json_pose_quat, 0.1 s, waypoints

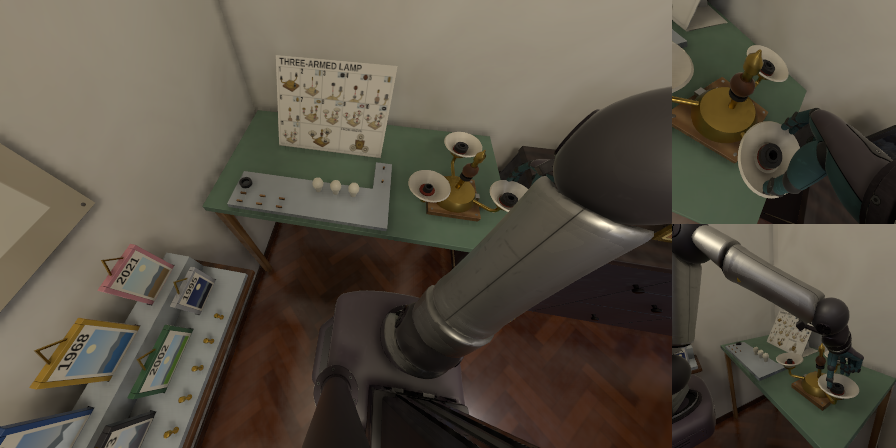R 467 -284 932, 0 0 -100, 100 1 0, 84, tips 15 -2 125, 24 96 126, 6 98 125, -10 40 66, -22 39 59. Base. Camera 7 162 1427, 49 7 -87, 14 -99 0
{"arm": {"position": [0.467, -0.284, 0.932], "rotation": [0.001, -0.702, -0.712, -0.001], "gripper": 0.084, "thumb": [0.015, -0.002, 0.125], "index": [0.024, 0.096, 0.126], "middle": [0.006, 0.098, 0.125], "ring": [-0.010, 0.040, 0.066], "little": [-0.022, 0.039, 0.059]}, "base": [0.000, 0.000, 0.000]}

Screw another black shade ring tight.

{"arm": {"position": [0.468, -0.285, 0.919], "rotation": [0.001, -0.692, -0.722, -0.001], "gripper": 0.051, "thumb": [0.015, 0.016, 0.125], "index": [0.024, 0.079, 0.126], "middle": [0.006, 0.079, 0.125], "ring": [-0.010, 0.040, 0.067]}}
